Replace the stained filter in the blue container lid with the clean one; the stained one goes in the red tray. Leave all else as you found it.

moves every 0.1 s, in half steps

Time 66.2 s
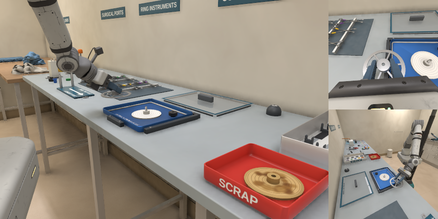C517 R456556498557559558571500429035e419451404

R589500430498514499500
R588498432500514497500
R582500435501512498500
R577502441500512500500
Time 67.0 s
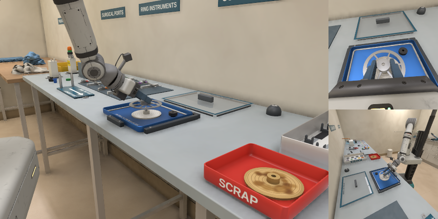C517 R485561475566559547558500419035e433448399

R498520499
hold
R500498500
hold
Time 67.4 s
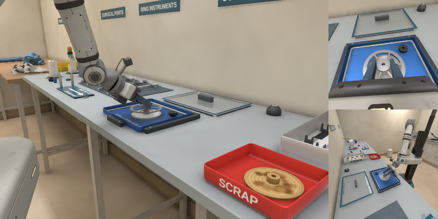C517 R485564475566559547558500418035e434450401

R500500500
hold
R501502498
R500506500
R500508500
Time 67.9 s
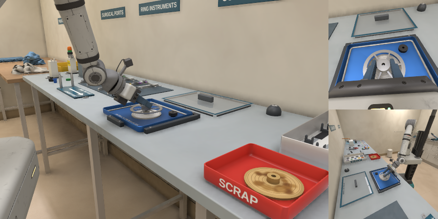C517 R485565475566559547558500418035e434450401

R498510499
R500510500
R500510500
R500510500
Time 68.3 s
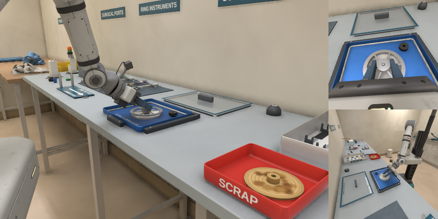C517 R485567475566559547558500418035e434452402

R498510499
R500510500
hold
hold
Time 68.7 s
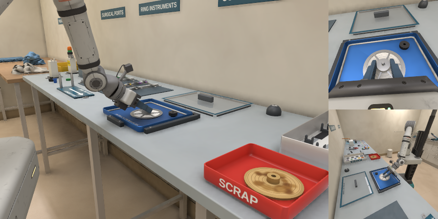C517 R485569475566559547558500418035e434453404

hold
R498500499498500499512
hold
R500500500500500500500
hold
